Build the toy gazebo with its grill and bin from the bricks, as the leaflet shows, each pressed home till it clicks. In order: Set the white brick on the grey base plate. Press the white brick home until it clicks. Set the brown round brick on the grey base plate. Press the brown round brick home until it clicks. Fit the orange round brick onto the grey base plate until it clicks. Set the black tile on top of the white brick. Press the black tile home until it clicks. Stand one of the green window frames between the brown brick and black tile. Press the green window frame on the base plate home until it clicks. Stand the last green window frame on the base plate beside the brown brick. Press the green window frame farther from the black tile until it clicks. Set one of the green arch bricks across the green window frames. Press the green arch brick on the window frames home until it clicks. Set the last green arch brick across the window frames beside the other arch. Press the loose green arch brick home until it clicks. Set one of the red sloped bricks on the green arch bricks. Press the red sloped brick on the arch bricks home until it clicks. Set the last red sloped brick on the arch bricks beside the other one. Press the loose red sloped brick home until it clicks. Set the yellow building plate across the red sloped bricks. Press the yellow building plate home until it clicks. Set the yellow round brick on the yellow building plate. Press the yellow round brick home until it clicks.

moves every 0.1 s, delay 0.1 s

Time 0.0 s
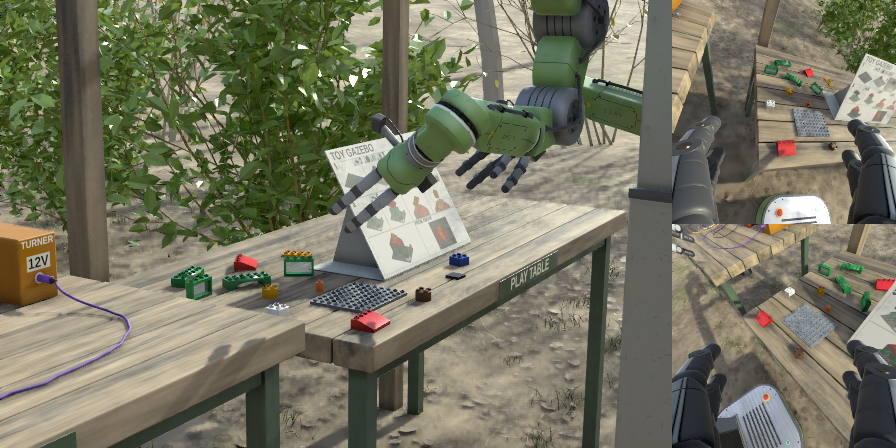C512 R570585755431564467467513594126t518426647i518574647m482574647r482426647e672552726 L514578669454556569563466570126t518574647i518426647m482426647r482574647e588547688

hold
R494503508500501500500 L494497504499503499500
R485509521500503500500 L485493510498507497500
R478512534500505501500 L474491520496512495500
R476512544501507501500 L466492529494515494500
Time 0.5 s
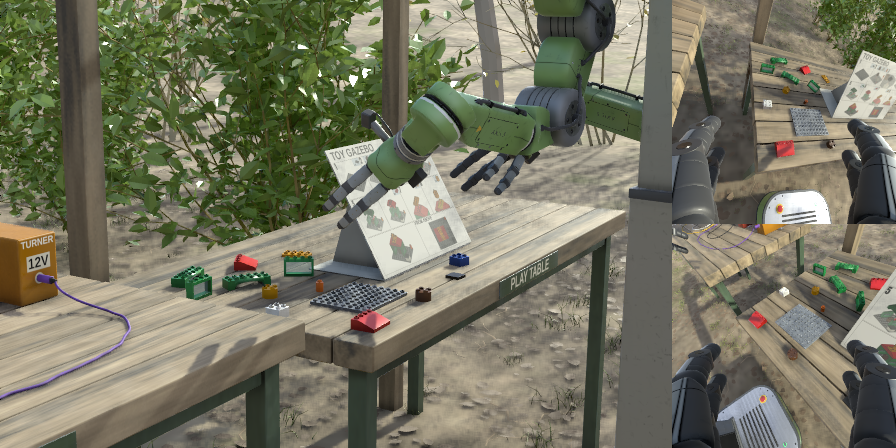C512 R565588762429563469470513595126t518426647i518574647m482574647r482426647e666556730 L508576673463560571568465565126t518574647i518426647m482426647r482574647e586547683

R477510551501509500500 L463494537493516494500
R481507554501510500500 L464495543493515495500
R486503554502510501500 L469496548493514497500
R491501555502511501500e486505511 L475496552494513499500e472504494
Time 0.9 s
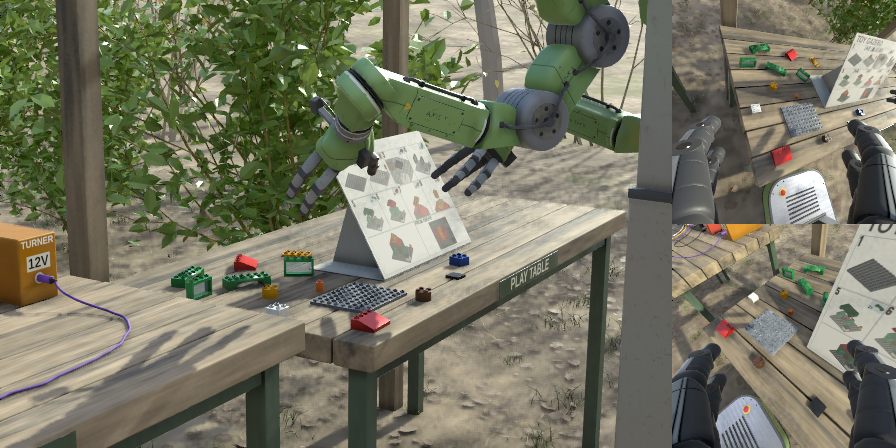C512 R556591784425563479482511598126t518426647i518574647m482574647r482426647e653561739 L494574691484569570578465552126t518574647i518426647m482426647r482574647e574547674

R497499556502511501500e478505520 L482497553494512500500
R501497557501511500500e479505522 L487497554494512501500
R506494557501512500500e482504522 L493497556495511502500
R510493555502512500500e486502520 L498496557496510502500e492500505
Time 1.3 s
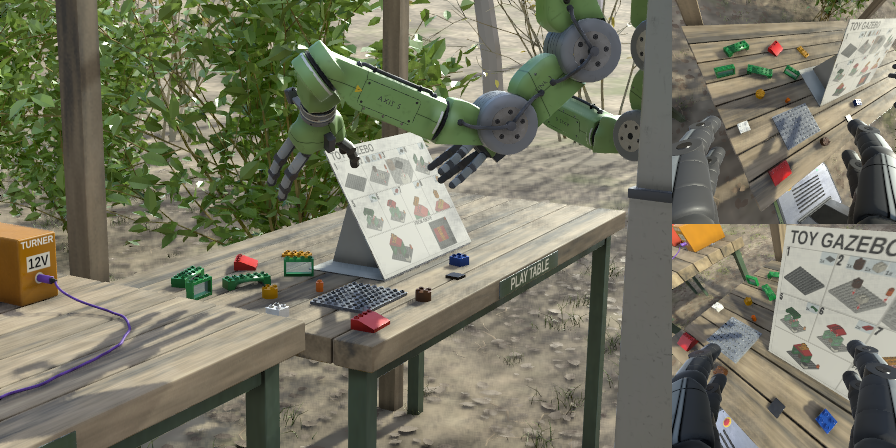C512 R556590808422562492498510599126t518426647i518574647m482574647r482426647e644563748 L488574713496575566586470540126t518574647i518426647m482426647r482574647e564549675

R515492553502512500500 L504497557496510503500
R519491552502512501500 L508496556496510503500
R524490550502513501500 L514497554497510504500
R527489548502513500500 L519498553498509504500
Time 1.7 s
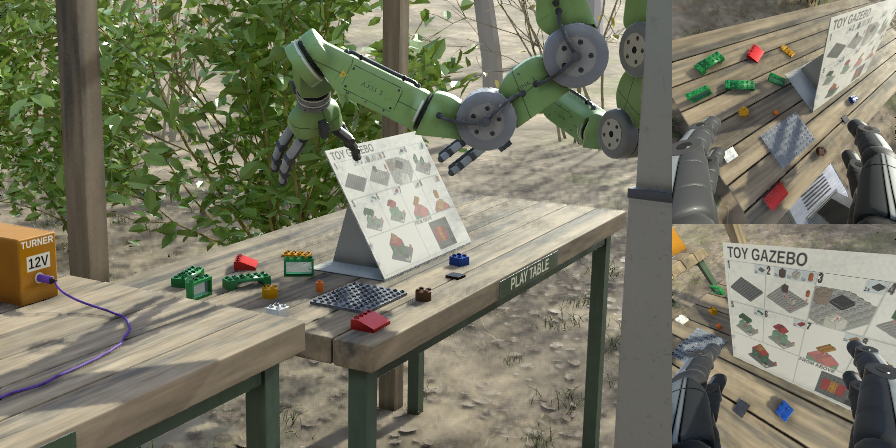C512 R563587831421561507515508599126t518426647i518574647m482574647r482426647e640563756 L491573737502579561592475529126t518574647i518426647m482426647r482574647e560548681

R531488545502513500500 L523498552498509504500
R534488543502513500500 L526497550498509504500
R538488540502513500500 L530497548499509505500
R540487537502513500500 L534498545500509505500
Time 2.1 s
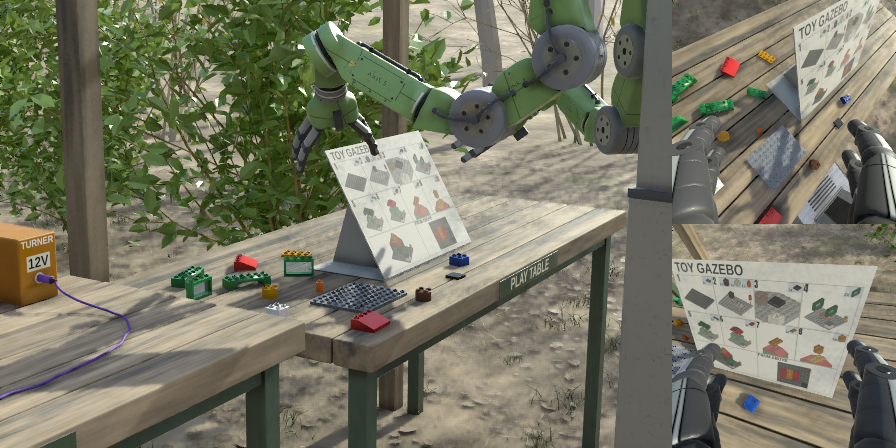C512 R576582849424561522532506594126t518426647i518574647m482574647r482426647e639562762 L501572758505581558597482518126t518574647i518426647m482426647r482574647e561548686

R543486534502513500500e501497506 L538498542500509505500e507506510
R544487531502513500500 L540497539501509504500
R546486528502512500500 L542496536502509504500
R548485526502513500500 L544496534502508505500
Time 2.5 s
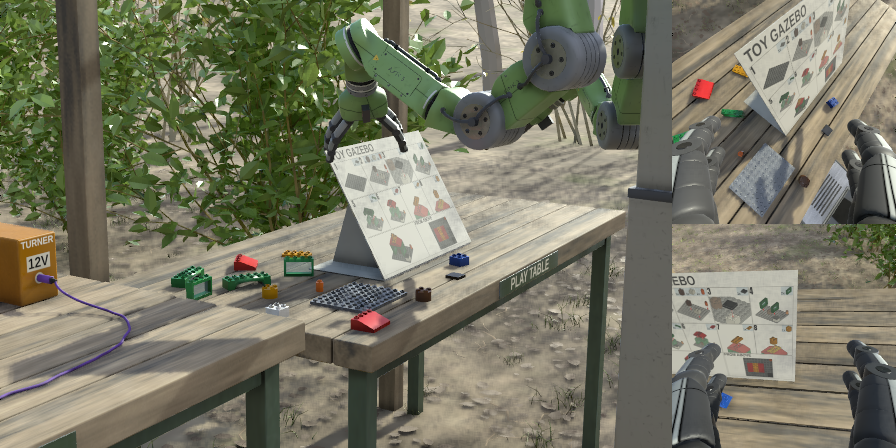C512 R595577864429560537548504587126t518426647i518574647m482574647r482426647e641560766 L517571775507582557599488505126t518574647i518426647m482426647r482574647e564549690

R550485522502513499500 L547496531502508505500
R551486519502513499500 L549495528502509504500
R552485516502513499500 L549495524503509504500
R552485513502513499500 L548495520503509504500
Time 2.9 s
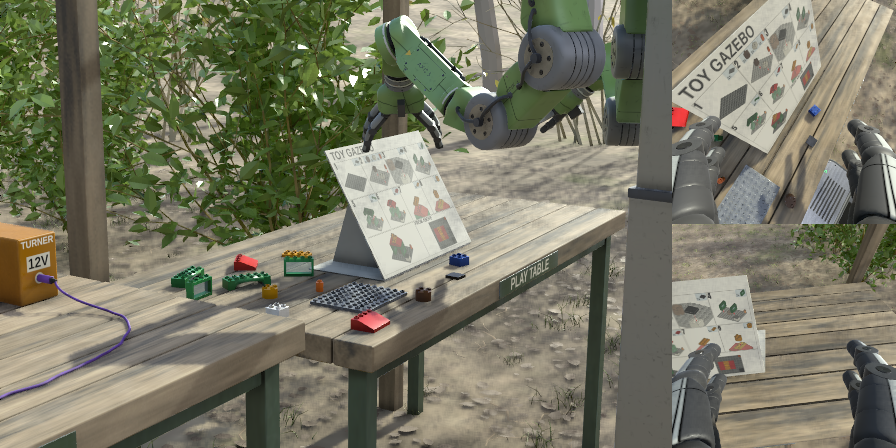C512 R616571873437559550564502577126t518426647i518574647m482574647r482426647e644559769 L537570788508581558600496493126t518574647i518426647m482426647r482574647e569550691

R553485510501513499500 L543495516503507503500
R554484507501513499500 L536495512503506502500
R553484504502512499500 L523497506503504501500
R551484502502512499500 L510498501
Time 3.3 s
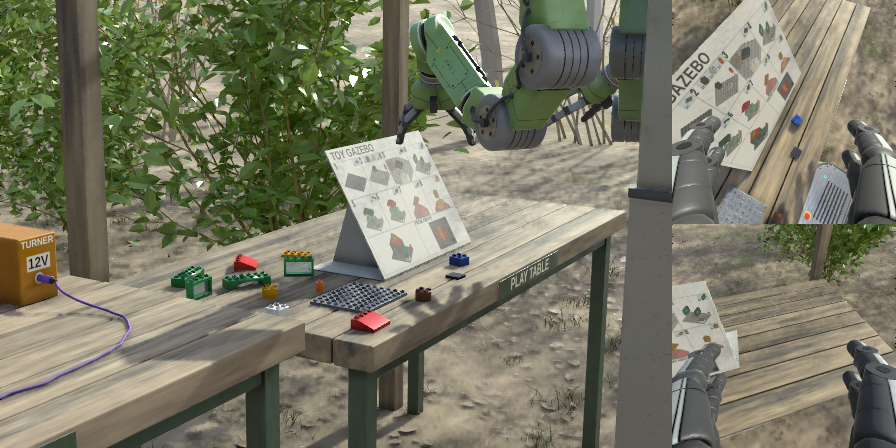C512 R639565877448558562576500565126t518426647i518574647m482574647r482426647e648557771 L552568794509579561599500484126t518574647i518426647m482426647r482574647e573550691

R545486500502511499500
R536489498501509499500
R523493497501506500500
R510496498
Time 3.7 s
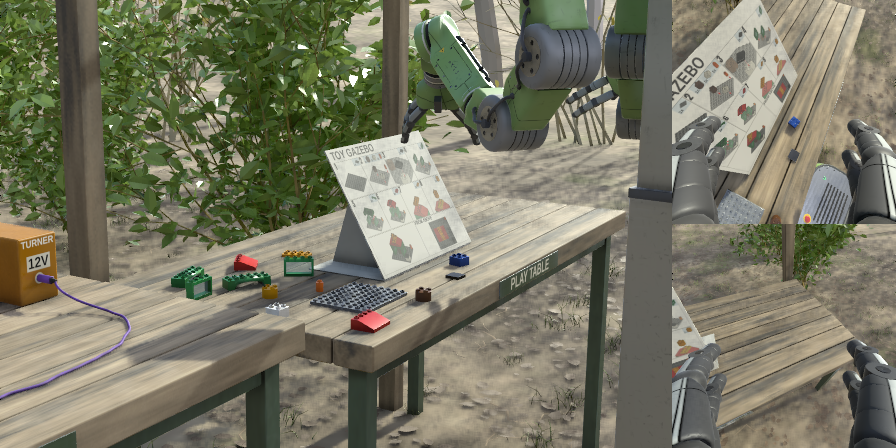C512 R655561877456558569584499554126t518426647i518574647m482574647r482426647e651556771 L552568794510579561599500484126t518574647i518426647m482426647r482574647e573551691

hold
hold
hold
hold
hold
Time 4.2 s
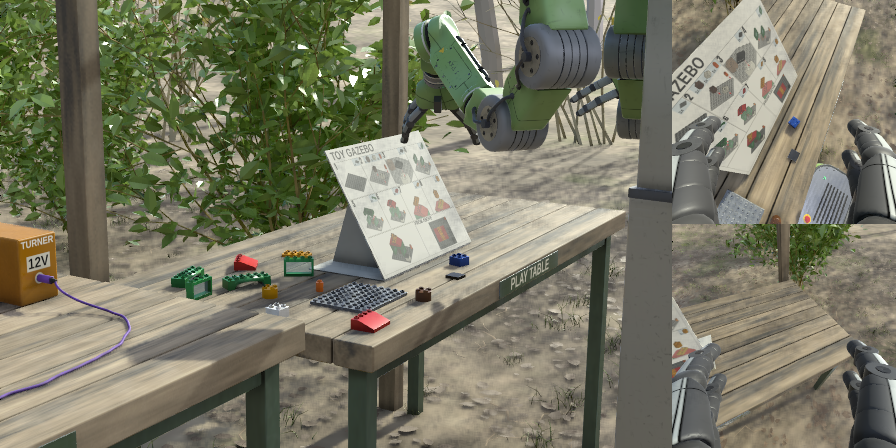C512 R655561877457557569584499554126t518426647i518574647m482574647r482426647e651556771 L552568794510579561599500484126t518574647i518426647m482426647r482574647e573551691

R500498497 L500499498
L500499497
R500498498
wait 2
L493500491499498500500t500497500i500504500m500504500r500497500
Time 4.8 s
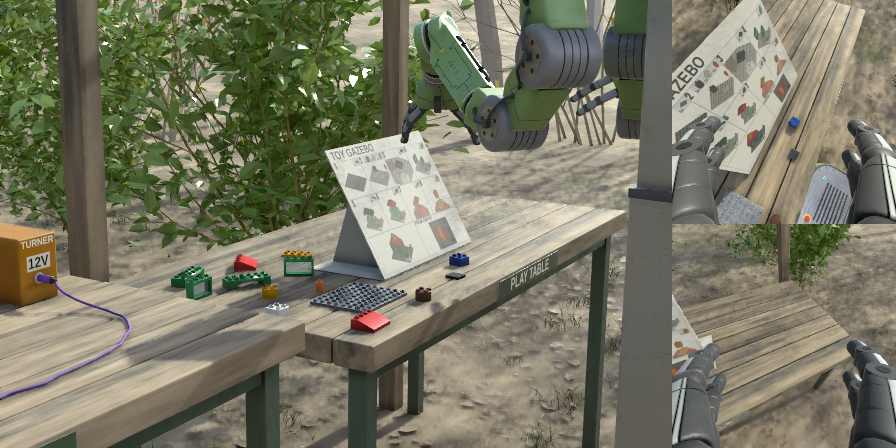C512 R655560877457557569584499554126t518426647i518574647m482574647r482426647e651556771 L552568793510579561599500484126t518574647i518426647m482426647r482574647e573551690

L484503481499495500500t500491500i500509500m500509500r500491500
L474512472499491500500t500488500i500512500m500512500r500488500
L469521467498487501500t500490500i500511500m500511500r500489500
L466526466498485501500t500493500i500511500m500511500r500489500
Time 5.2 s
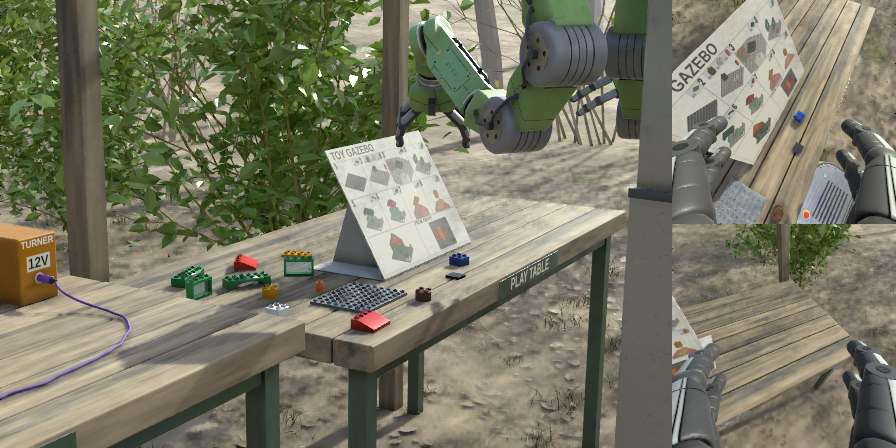C512 R655560877456557569584499554126t518426647i518574647m482574647r482426647e651556771 L545571786505580560600500493110t518563647i518437647m482437647r482563647e575552683

L465527466498485500500t500494500i500511500m500511500r500489500
L465527467498485500500t500495500i500511500m500511500r500489500
L465528468497485500500t500494500i500511500m500511500r500489500
L464528468497485500500t500493500i500511500m500511500r500489500
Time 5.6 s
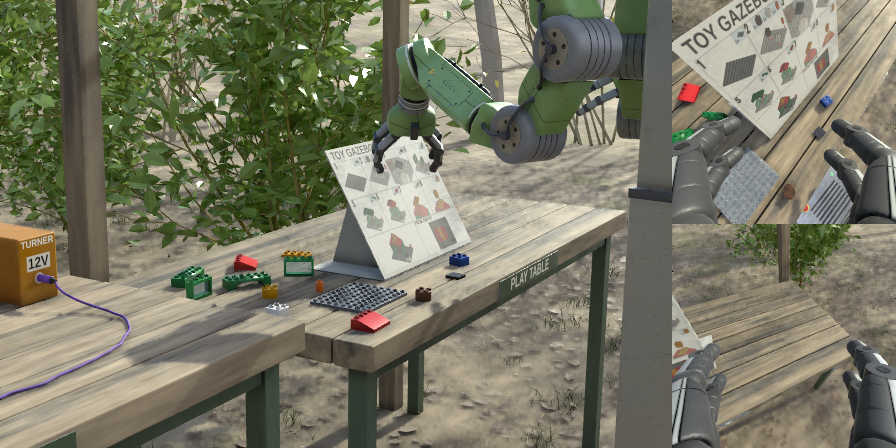C512 R655560877456557569584499554126t518426647i518574647m482574647r482426647e651556771 L530582772492581558599499515089t518555647i518450647m482450647r482550647e579554676

L464527468498485500500t500492500i500511500m500511500r500489500
L464526468498485500500t500491500i500512500m500512500r500488500
L463526468498485501500t500491500i500511500m500511500r500488500
L462526468498484501500t500491500i500505500m500505500r500495500
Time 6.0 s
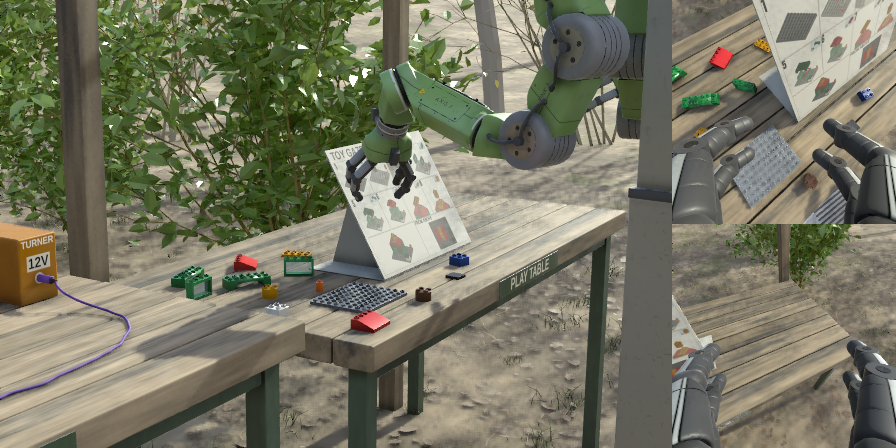C512 R655560877456557569584499554126t518426647i518574647m482574647r482426647e651556771 L514594759481583552594499535066t518545647i518464647m482464647r482537647e581556674

L462525469499484500500t500491500i500504500m500504500r500496500
L462524469499485500500t500493500i500501500m500501500r500499500
L463525468498485500500t500494499i500512498m500512498r500488498
L462524468498485500500t500498500i500502500m500502500r500498500
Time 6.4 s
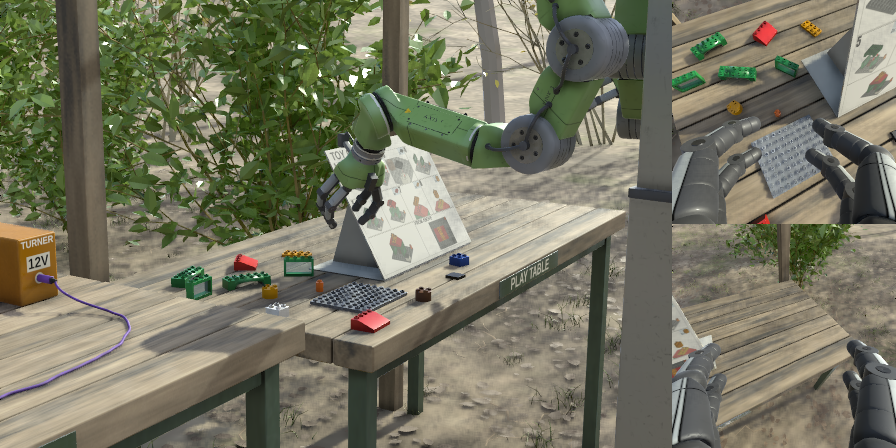C512 R655560877456557569584499554126t518426647i518574647m482574647r482426647e651556771 L498605746471584545584499554050t518535647i518468647m482468647r482532647e580557675

L462524468499485500500t500496499i500505499m500505499r500496499
L462523468499485500500t500497500i500496500m500496500r500504500
L463524468499485500500r500503500
L464523470499485500500
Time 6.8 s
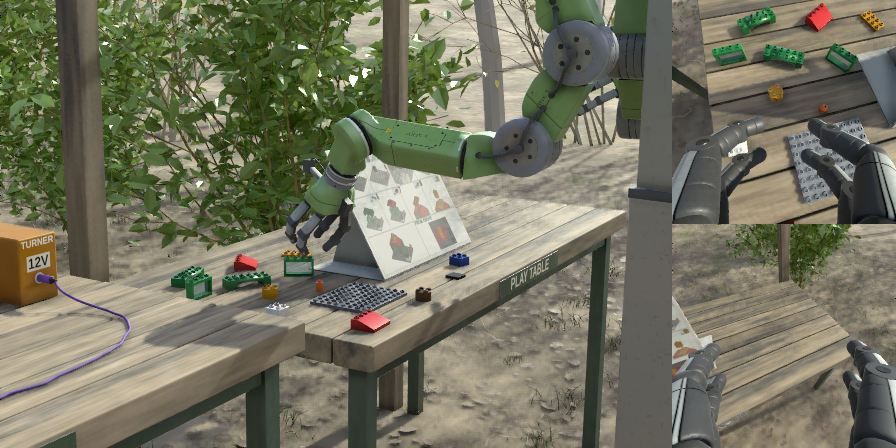C512 R655560877456557569584499554126t518426647i518574647m482574647r482426647e651556771 L482615732463585537571499571042t518531646i518472646m482472646r482528646e575559678

L467522472499486500500
L475519478499490500500
L484515485499493500500
L492508492500496501500
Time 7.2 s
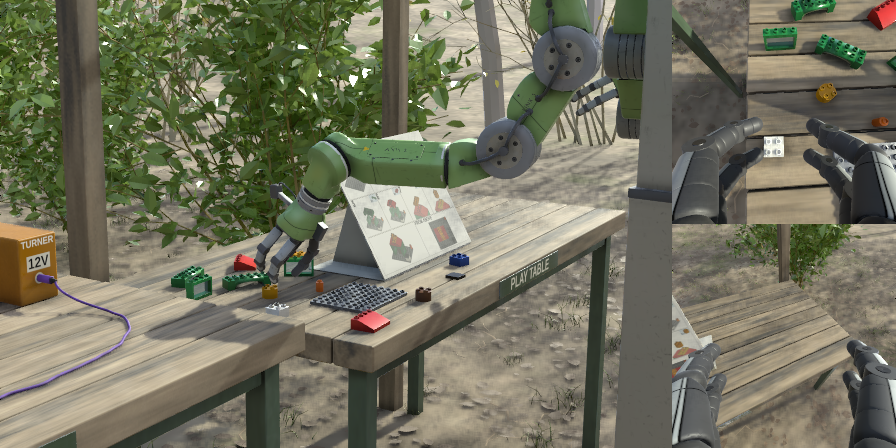C512 R655560877456557569584499554126t518426647i518574647m482574647r482426647e651556771 L470624722459586530558500581044t518530646i518470646m482470646r482530646e568559679

hold
L500499499
hold
hold
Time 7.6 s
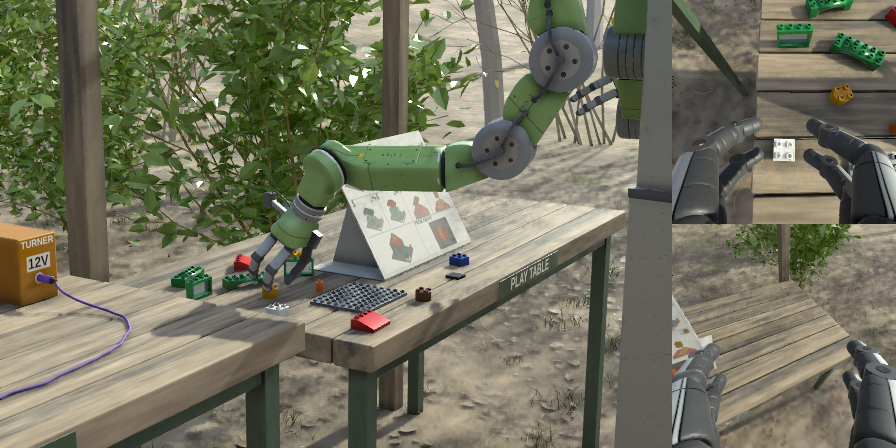C512 R655560877456557569584499554126t518426647i518574647m482574647r482426647e651556771 L469625721457586529556500583044t518530646i518470646m482470646r482530646e568560679

hold
L500499500
L500499501
hold
hold
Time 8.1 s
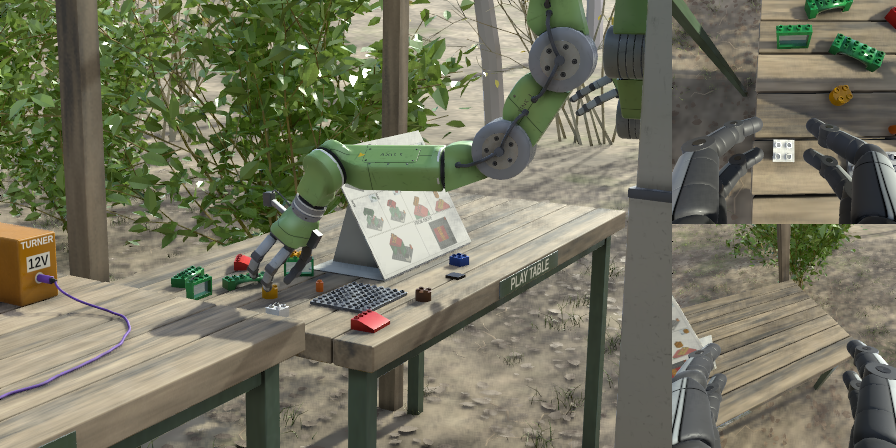C512 R655560877457557569584499554126t518426647i518574647m482574647r482426647e651556771 L469625721457586529556500583044t518530646i518470646m482470646r482530646e568560679

hold
L500509499
L500518499
L501524499
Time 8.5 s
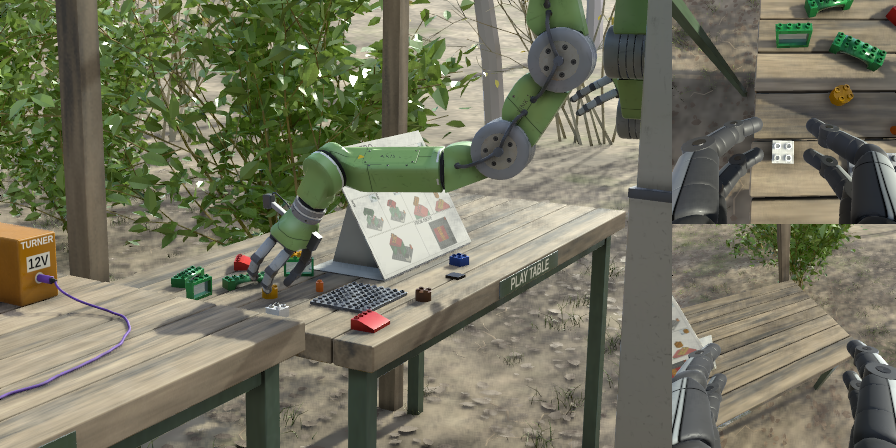C512 R655560877456557569584499554126t518426647i518574647m482574647r482426647e651556771 L469629721457586529556500583044t518530646i518470646m482470646r482530646e567560680

L501523499t500498500i500502500m500502500r500498500
L501520499t500492500i500508500m500508500r500496500
L500514499500500500500t500495500i500509500m500509500r500496500
L500507499t500495500i500504500m500504500r500496500
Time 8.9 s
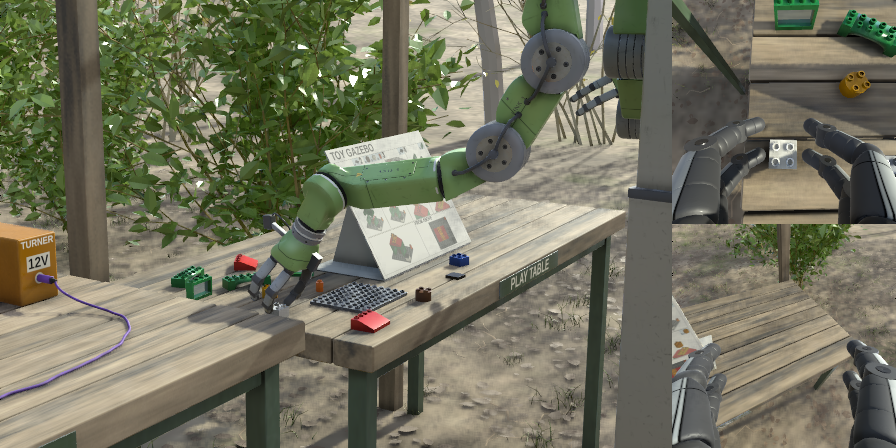C512 R655560877457557569584499554126t518426647i518574647m482574647r482426647e651556771 L469637721457586529556500583033t518524646i518476646m482476646r482527646e566561680

Lt500496500i500504500m500504500r500496500
Lr500496500
Lr500496500
L501498499t500496498i500505498m500506498r500494498
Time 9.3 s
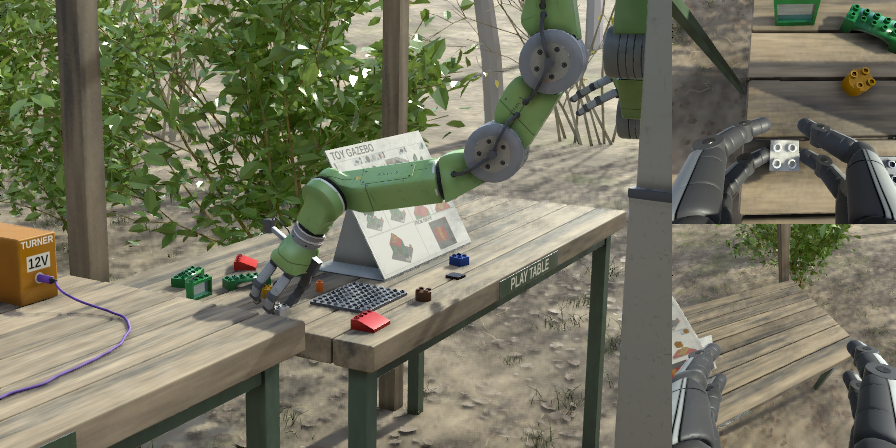C512 R655560877457557569584499554126t518426647i518574647m482574647r482426647e651556771 L469638721457586529556500583025t518521646i518479646m482478646r482524647e565561680

L505489502t500491496i500513495m500515495r500485495
L511479505t500488495i500518493m500520492r500481493e513501497
L523476513t500492497i500513495m500518493e521501495
L535479521500499500500t500508504i500489505m500500501r500498501e527501492
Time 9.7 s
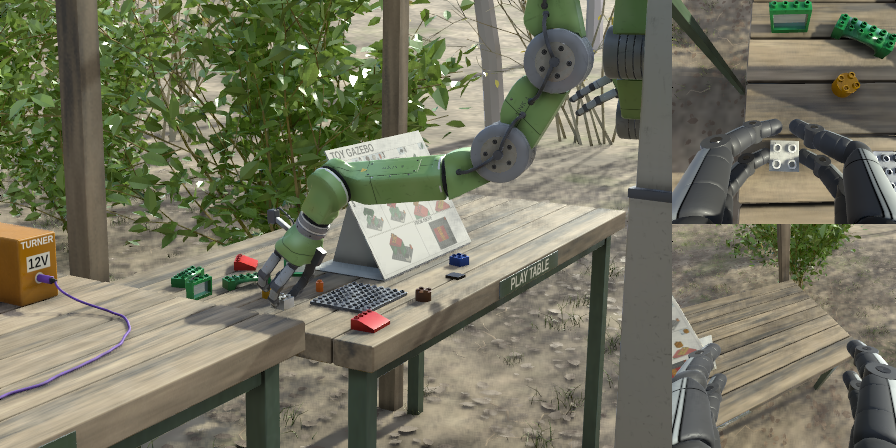C512 R655560877457557569584499554126t518426647i518574647m482574647r482426647e651556771 L473631724457586529556500583000t518510642i518495640m482480645r482522646e571561679

L543484526
L545490527r500497501
L546495527r500496500
L546497527
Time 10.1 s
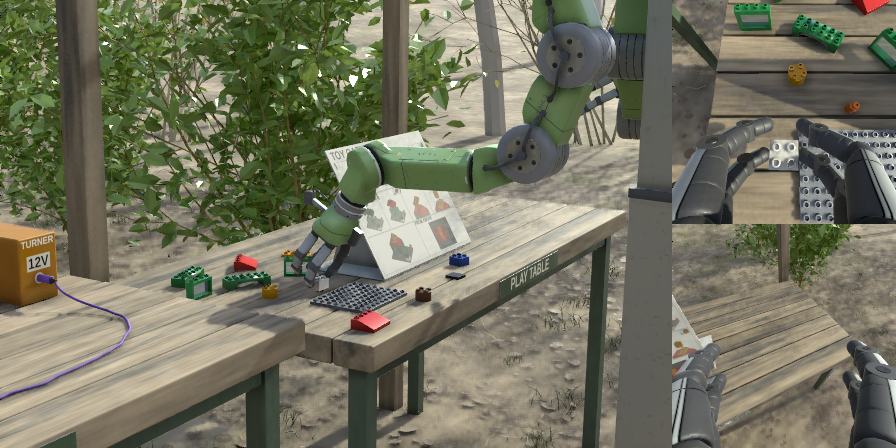C512 R655560877457557569584499554126t518426647i518574647m482574647r482426647e651556771 L492626735457586528555501584024t518520647i518480647m482477647r482523648e581561674

L546500527500499499500m500503500r500496499
L545501528r500496499
L546503527m500504499r500495499
L545505527501500500500
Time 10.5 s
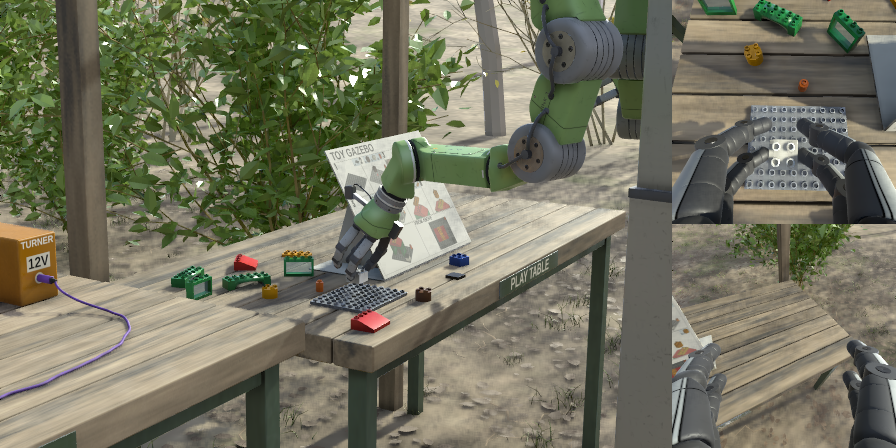C512 R655560877457557569584499554126t518426647i518574647m482574647r482426647e651556771 L511627747456586527554501584024t518520647i518480647m482477648r482522647e584560669

L541510524m500505499r500495499
L534514520501499499500m500505498r500495498
L522516512m500506498
L512514507
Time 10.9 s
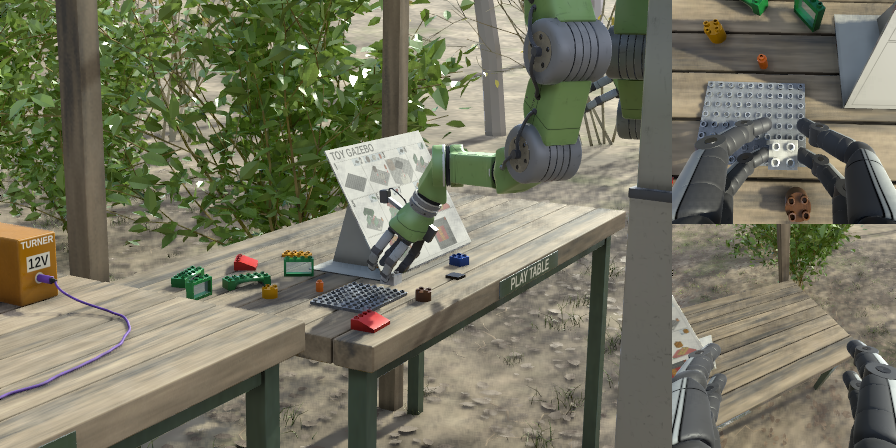C512 R655560877457557569584499554126t518426647i518574647m482574647r482426647e651556771 L525632756456586527553501585024t518520647i518480647m482478647r482522647e581560670

L505509502m500506498
Lr500494498
Lm500507498
hold
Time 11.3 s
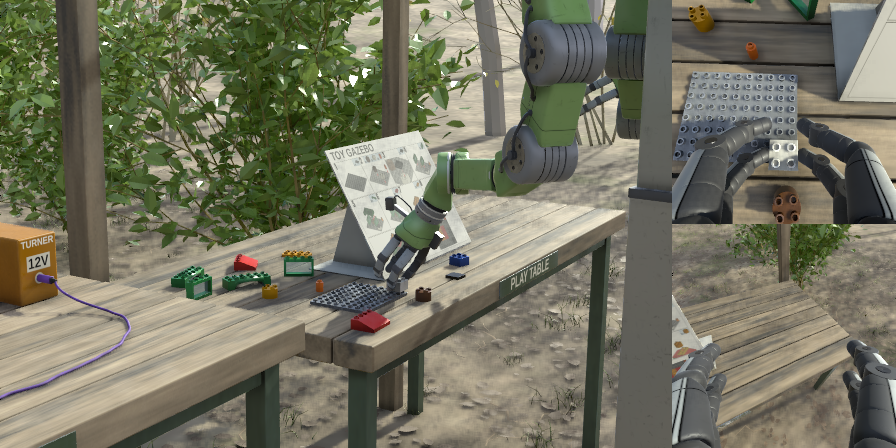C512 R655560877456557569584499554126t518426647i518574647m482574647r482426647e651556771 L526634757456586527553500585024t518520647i518480647m482478647r482522647e581561670

Lr500493498
hold
L500500500m500508498
L500500501
L500501502r500492498
Lm500508498
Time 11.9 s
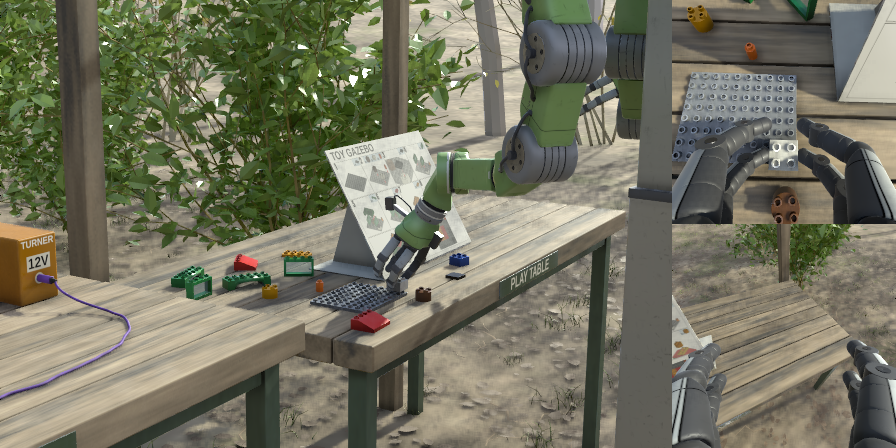C512 R655560877456557569584499554126t518426647i518574647m482574647r482426647e651556771 L526634757457586527553500585024t518520647i518480647m482478647r482522647e581561671

L500502499
L500503498m500509498
L500504499r500491497
L500504499m500509497
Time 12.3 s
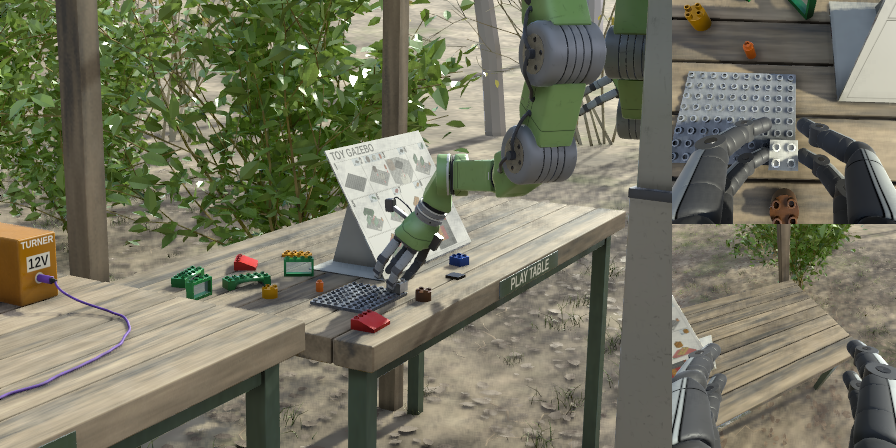C512 R655560877456557569584499554126t518426647i518574647m482574647r482426647e651556771 L526635757456586527553500585024t518520647i518480647m482478647r482522647e581561671

hold
Lm500510497
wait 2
Lt500506500i500494500m500504498r500497498
Lt500510500i500490500m500498499r500503499
Lm500497499r500504499
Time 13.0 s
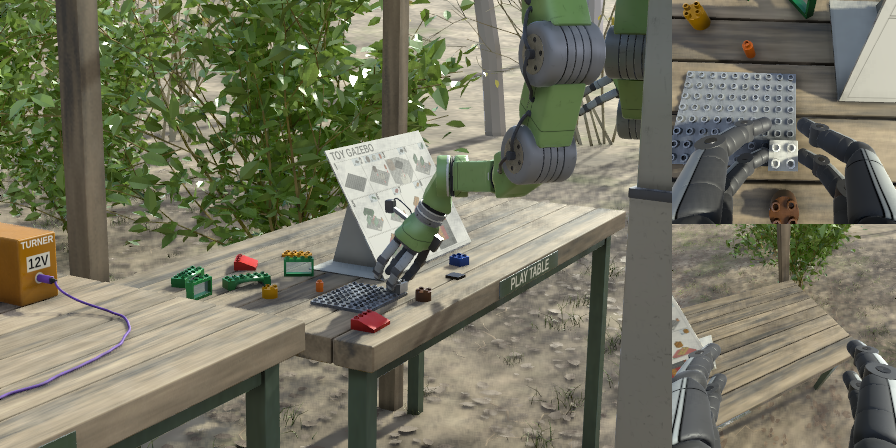C512 R655560877456557569584499554126t518426647i518574647m482574647r482426647e651556771 L526636757456586527553500585031t518523647i518477647m482478646r482522646e581561671

Lm500496499r500505500
Lm500495500r500505500
Lm500494501r500505501
L500497499r500504501
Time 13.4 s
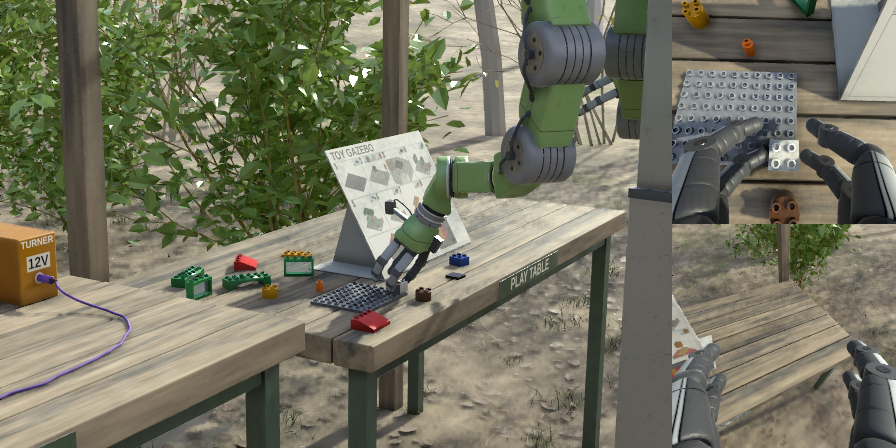C512 R655560877456557569584499554126t518426647i518574647m482574647r482426647e651556771 L526636757457586527553500585044t518530647i518470647m482473645r482527645e581561671

L500490499
L499484498
L497484495
L495488492
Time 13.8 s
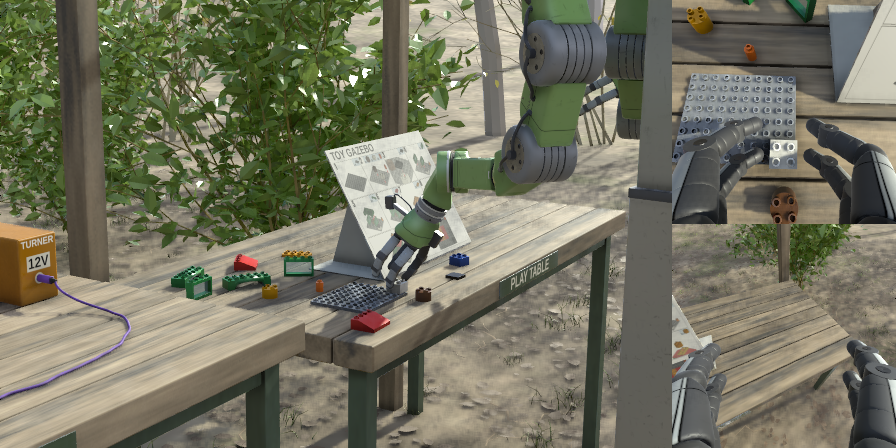C512 R655560877456557569584499554126t518426647i518574647m482574647r482426647e651556771 L526632757457586527553500585044t518530647i518470647m482470646r482530646e581560670

L491495486
L489500482
L492505487
L497507494
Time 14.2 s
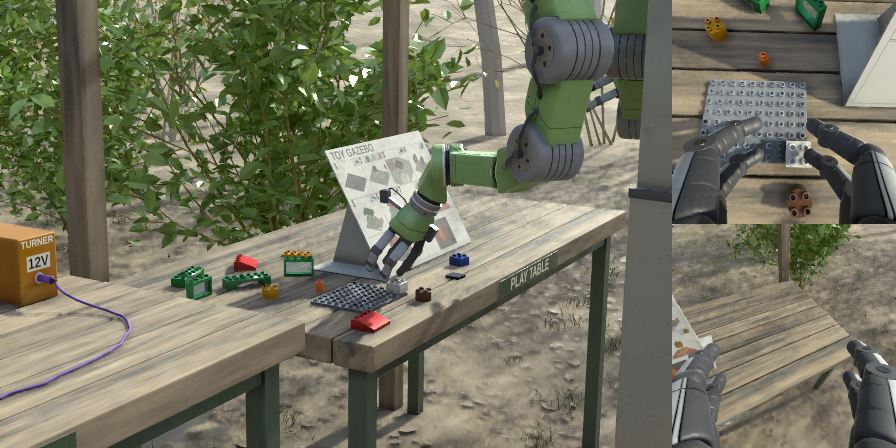C512 R655560877456557569584499554126t518426647i518574647m482574647r482426647e651556771 L523630752457586527553500585044t518530647i518470647m482470646r482530646e583560667

L499509498
L500511497
L500514494
L501515493
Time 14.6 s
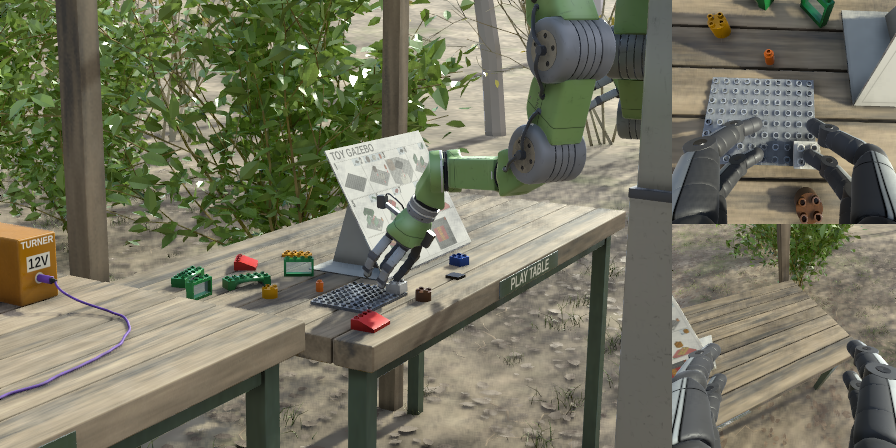C512 R655560877456557569584499554126t518426647i518574647m482574647r482426647e651556771 L522633751457585528553499585044t518530647i518470647m482470646r482529645e583560667

L501517492r500502502
L501520491r500502503
L501520490r500503504
L501518490r500504505
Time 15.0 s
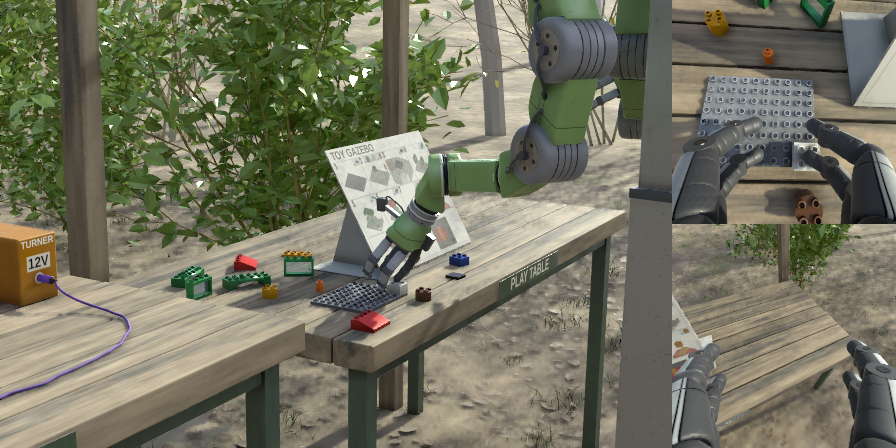C512 R656560877456557569584499554126t518426647i518574647m482574647r482426647e651556771 L522633752457585531553496585044t518530647i518470647m482470646r482529643e584560667

L501512493r500504506
L501503496r500504506
L501493497r500505505
L500484499
